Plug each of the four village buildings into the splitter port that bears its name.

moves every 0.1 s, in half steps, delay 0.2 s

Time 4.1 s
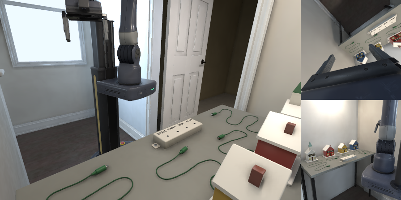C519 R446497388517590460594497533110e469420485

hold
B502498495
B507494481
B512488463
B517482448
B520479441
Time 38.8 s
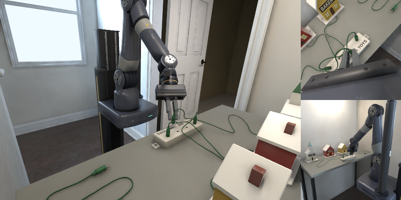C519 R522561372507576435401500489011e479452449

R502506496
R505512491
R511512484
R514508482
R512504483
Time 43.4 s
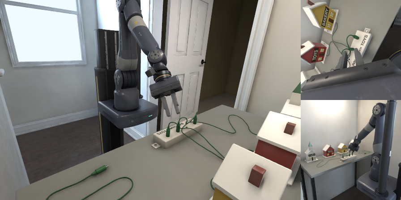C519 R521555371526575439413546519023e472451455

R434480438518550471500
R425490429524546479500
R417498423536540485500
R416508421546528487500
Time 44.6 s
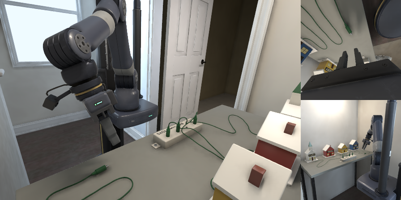C519 R477558331538592505450516585023e463467409

R476536483531470484500
R481534489523478487500
R491530495514490495500
R496522498
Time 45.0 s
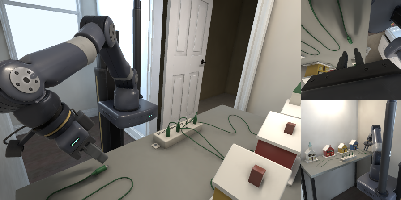C519 R470566327544582538433502574023e457490386

hold
hold
hold
hold
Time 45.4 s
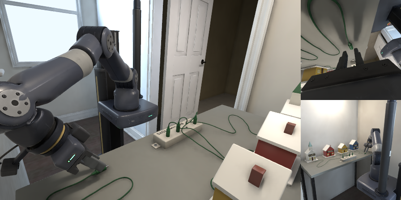C519 R469570326544579542431500572023e456498381

hold
hold
R502498503
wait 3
R496510505
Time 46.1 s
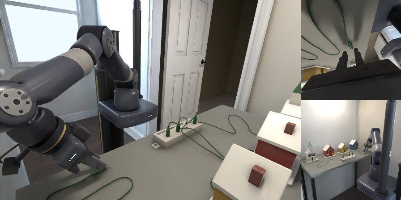C519 R470570326544580542431500572023e456498382

R495520506
R496522505
R500520503
R498516501
R498510501
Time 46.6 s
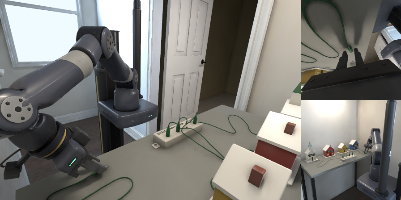C519 R469574327544579542431500573023e456499381

hold
hold
hold
R501500502500502500477
hold
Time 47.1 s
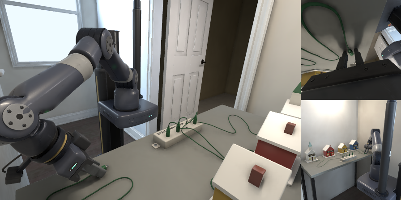C519 R469576327544579542431500572023e455500381

hold
R500500503
R500498503
R501484504498498501500
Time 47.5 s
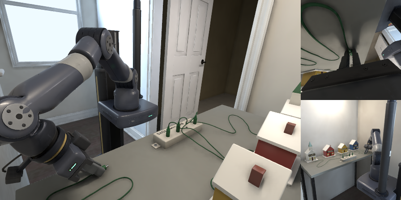C519 R469576327545579541432500573011e455500381

R505464506494496499500
R515442516483490488500
R525432526470482475500
R534434537460476465500
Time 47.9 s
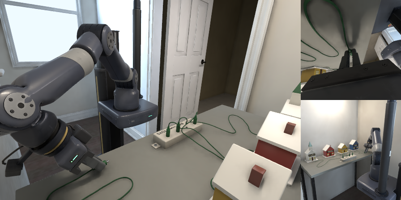C519 R470571328545580540430504571011e456497382

R542444544454472460500
R547454550449472461500
R551460552448474462500
R553466555443474466500
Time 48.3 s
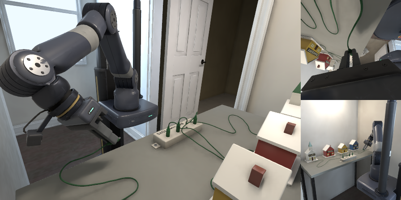C519 R478558336560577524425543550011e456479395

R551472556441476473500
R554476559439478477500
R556480558437480481500
R557484560433480489500
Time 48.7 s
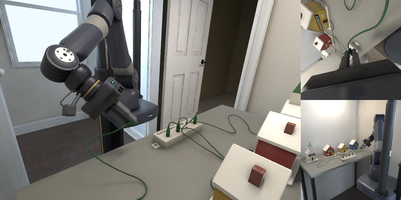C519 R490551348574567505433573510011e458466412

R556488558434480496500
R557494557433480502500
R557498554435478508500
R556502553434476513500
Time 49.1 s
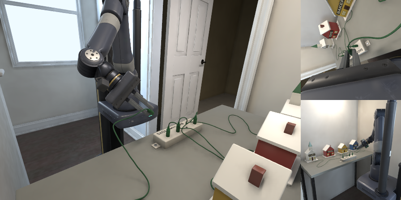C519 R502548360579559484440571462011e463457429

R557508550437474516500
R557516547440470521500
R557524544443468524500
R556532540451468525500
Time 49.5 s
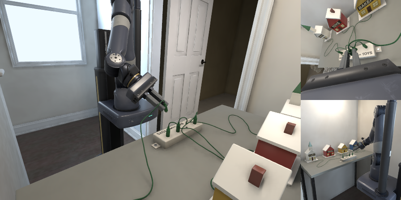C519 R515549371577556470445536425011e467453443

R551536533461470525500
R539536520481478515500
R523530510499488506500
R510516503504494502500
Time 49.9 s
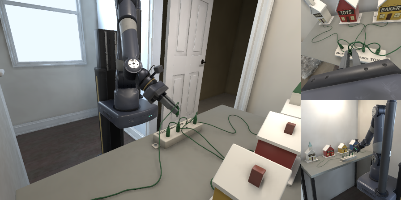C519 R527556379574559468461499408011e471452446

hold
R500500500
hold
R500502500
R503510498
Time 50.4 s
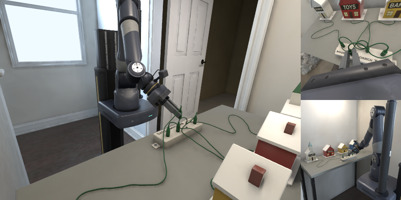C519 R529560380574561472465500407011e473453441

R509518493
R516516485
R522510480
R522504480
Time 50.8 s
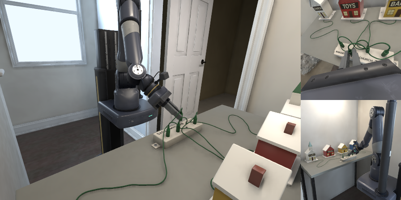C519 R531562379574561472464500407011e474454438

R518500484
R511500491
R503500498
hold
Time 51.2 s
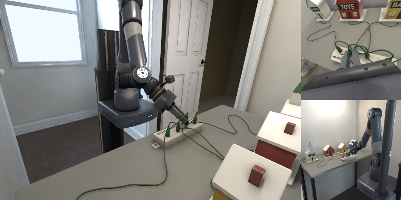C519 R535563375574561472464500407011e477456433

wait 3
R497500500
hold
hold
R499498498
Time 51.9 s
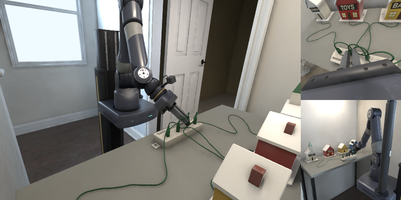C519 R536563374574561472464500407011e477456433

hold
R500500500
R500504500
R498510501
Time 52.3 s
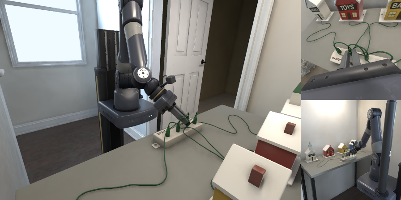C519 R535563374574561472464500407011e477456433

R499514498
R499518498
R499520498
R499520498
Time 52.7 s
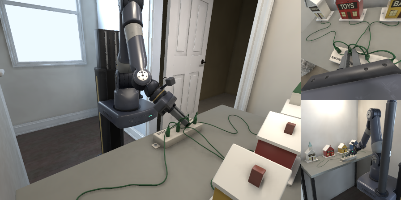C519 R536565374575560472465500406011e478456431

R499516498
hold
hold
R499506498
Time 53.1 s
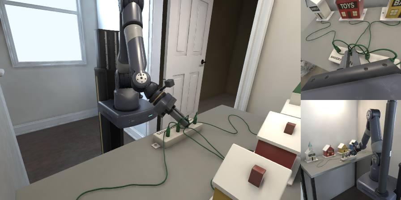C519 R535566375576559472465500406011e478457429

R499500498
hold
R499498498
hold
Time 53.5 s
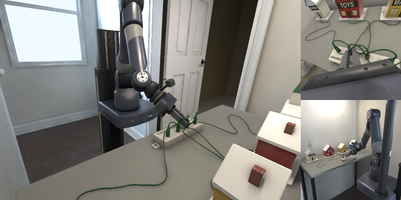C519 R536566374575560472465500406011e478457430

hold
R499498498500502500512
hold
hold
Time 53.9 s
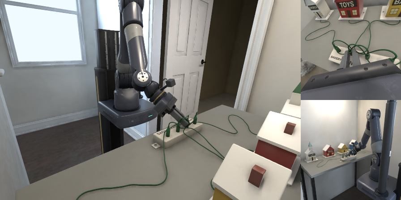C519 R536566374574561472465500406011e478457430

hold
R494498502
R483494508
R469484512
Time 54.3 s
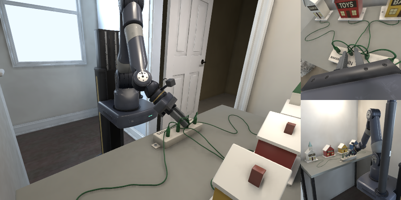C519 R535566374574561471464500407023e478457430

R455470517
R451452518
R458436518
R470428511500500500527
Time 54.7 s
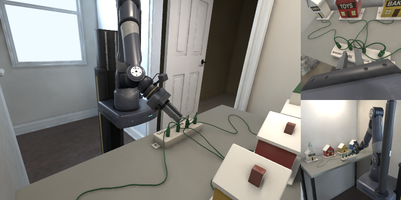C519 R528561377574561471464500407023e474455436

R482428506
R490438503
R496456501
R499474498
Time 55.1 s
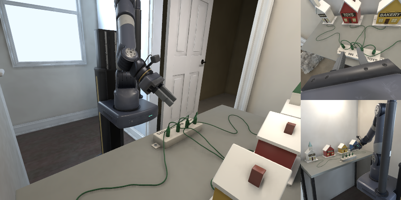C519 R522546380574561471464500407042e468451454

hold
hold
hold
R500500500
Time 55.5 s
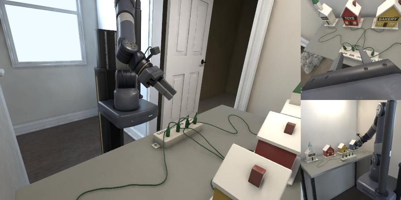C519 R521541380574561471464500407050e467451460

hold
hold
hold
hold
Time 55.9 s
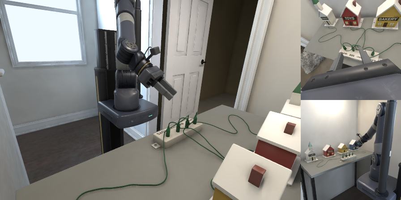C519 R521541380574561471464500407050e467451460

hold
hold
hold
hold
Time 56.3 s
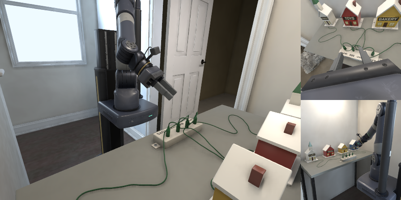C519 R521541380574561471464500407050e467451460

done
